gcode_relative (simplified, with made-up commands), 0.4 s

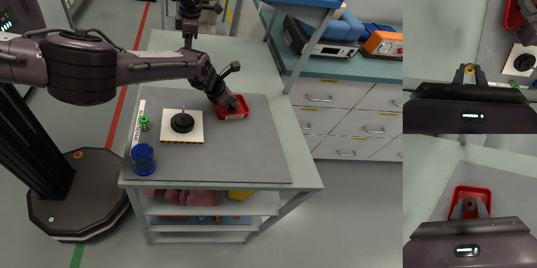R 707 73 902, 64 30 -71, 43 -90 1, 29. L 527 202 1006, 0 0 -100, 9 -100 0, 24. Base. Camera 530 -503 1436, 9 61 -79, 99 0 11

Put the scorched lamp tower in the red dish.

T1 G91 G1 X-0.6 Y0.6 Z-4.2 A0.3 B0.2 C0.0 S48.1
T2 G91 G1 X0.0 Y0.0 Z0.0 A0.0 B0.0 C0.0 S13.0
